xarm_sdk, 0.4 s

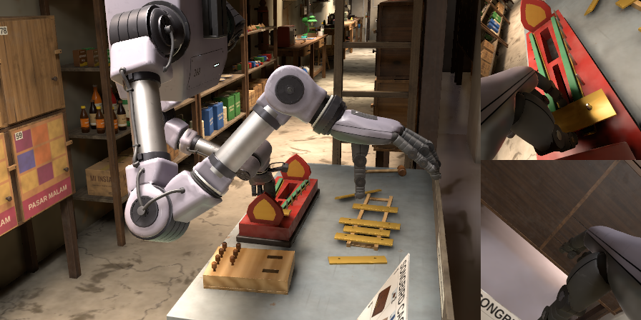R 522 -326 439, 36 1 -93, 92 14 36, 96, tips 15 -12 123, 26 105 124, 5 106 125, -16 106 122, -40 102 103. L 120 371 84, 4 -12 -99, 13 -98 13, 26, tips 16 -18 125, 23 -73 126, 5 -45 63, -12 -43 56, -28 -40 51. Base. Camera 551 -1191 728, -30 91 -29, 95 31 -3
right.set_servo_cartesian([521.6, -325.7, 438.8, 159.2, 2.4, 97.6])
right.set_gripper_position(850)
right.move_thumb(15.0, -12.1, 123.1)
right.move_index(25.9, 105.4, 124.4)
right.move_middle(5.0, 106.3, 125.3)
right.move_ring(-16.1, 106.2, 121.7)
right.move_little(-39.7, 102.0, 103.2)
left.set_servo_cartesian([119.9, 371.5, 83.9, 172.6, -1.4, 7.6])
left.set_gripper_position(227)
left.move_thumb(16.2, -18.3, 124.8)
left.move_index(22.8, -72.8, 125.7)
left.move_middle(5.0, -45.0, 62.9)
left.move_ring(-11.8, -43.0, 55.6)
left.move_little(-27.7, -39.8, 51.1)
base.move(0.0, 0.0, 0.0)

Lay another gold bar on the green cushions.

right.set_servo_cartesian([521.7, -325.8, 438.6, 159.2, 2.4, 97.6])
left.set_servo_cartesian([144.4, 381.4, 124.1, 173.1, -0.8, 7.5])
left.set_gripper_position(267)
left.move_thumb(15.0, -15.6, 124.6)
left.move_index(23.0, -76.9, 125.7)
left.move_middle(5.0, -44.2, 72.2)
left.move_ring(-11.6, -40.5, 64.7)
left.move_little(-27.4, -37.9, 58.4)
base.move(-0.2, 0.0, 0.0)
